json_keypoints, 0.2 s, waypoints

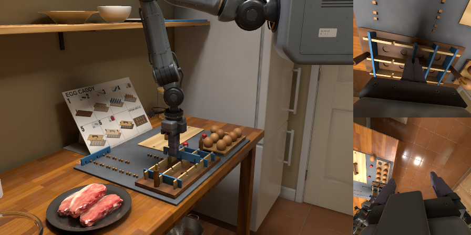R 391 -29 443, 0 0 -100, 0 -100 0, 94. L 11 495 94, 0 0 -100, 87 -50 0, 5. Base. Camera -1050 417 559, 95 6 -30, 6 -100 -1
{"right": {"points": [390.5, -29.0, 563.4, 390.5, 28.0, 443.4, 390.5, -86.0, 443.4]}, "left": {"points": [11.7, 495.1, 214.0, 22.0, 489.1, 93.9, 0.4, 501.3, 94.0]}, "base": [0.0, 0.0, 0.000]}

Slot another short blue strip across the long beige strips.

{"right": {"points": [390.5, -29.0, 563.3, 390.4, 28.0, 443.3, 390.4, -86.0, 443.4]}, "left": {"points": [13.8, 495.7, 210.9, 21.9, 490.9, 90.8, 4.5, 500.7, 90.9]}, "base": [-0.1, -0.2, 0.000]}
